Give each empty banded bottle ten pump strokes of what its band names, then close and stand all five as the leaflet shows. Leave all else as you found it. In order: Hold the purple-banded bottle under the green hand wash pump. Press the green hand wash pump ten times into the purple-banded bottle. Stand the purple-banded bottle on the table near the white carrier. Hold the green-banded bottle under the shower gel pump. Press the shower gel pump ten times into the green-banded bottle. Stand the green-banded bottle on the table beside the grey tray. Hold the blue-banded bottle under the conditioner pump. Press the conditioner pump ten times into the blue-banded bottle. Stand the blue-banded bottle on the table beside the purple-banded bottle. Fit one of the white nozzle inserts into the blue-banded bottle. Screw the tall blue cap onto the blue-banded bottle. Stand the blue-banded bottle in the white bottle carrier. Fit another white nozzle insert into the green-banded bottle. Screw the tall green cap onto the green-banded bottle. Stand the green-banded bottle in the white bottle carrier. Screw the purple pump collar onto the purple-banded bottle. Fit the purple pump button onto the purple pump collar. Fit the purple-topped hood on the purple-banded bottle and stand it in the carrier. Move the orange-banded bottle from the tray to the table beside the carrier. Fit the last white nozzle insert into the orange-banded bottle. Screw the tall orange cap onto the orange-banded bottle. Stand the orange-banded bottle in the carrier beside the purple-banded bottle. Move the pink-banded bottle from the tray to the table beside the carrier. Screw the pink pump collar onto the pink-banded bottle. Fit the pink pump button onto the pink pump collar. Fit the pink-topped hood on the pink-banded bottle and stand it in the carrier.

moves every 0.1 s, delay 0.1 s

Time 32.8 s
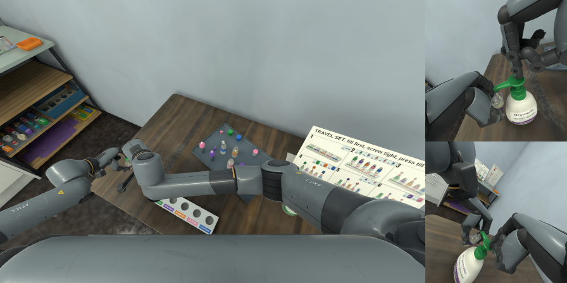C557 R427642323480595524439469573000t524544581i523547624m506544575r487540567e542602285 L411658325534594506498507400022t516473623i525436624m506434624r486457557e374568225 E500557

R500516501
R500511501
R500505501
R500498501
R500493500
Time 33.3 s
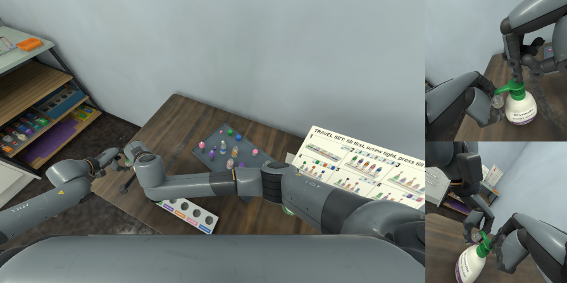C557 R427644323479595524440468573000t524544581i523547624m506544575r487540567e542603284 L411658325534594506498507400022t516473623i525436624m506434624r486457557e373568225 E500557

R501492500e500496505
R501496501
R500499501
R500506500
R500512499
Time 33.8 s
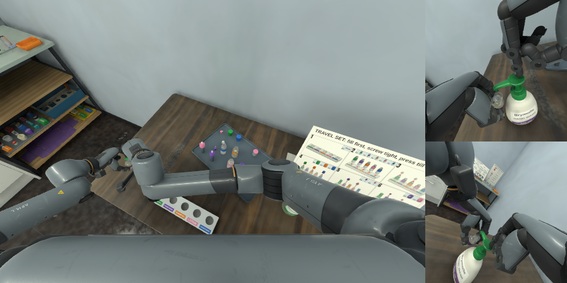C557 R428640322480595524439469573000t524544581i523547624m506544575r487540567e543602285 L411658325534594506498507400022t516473623i525436624m506434624r486457557e374567225 E500557

R501516499
R500519500
R500516500
R500511500
R500505501
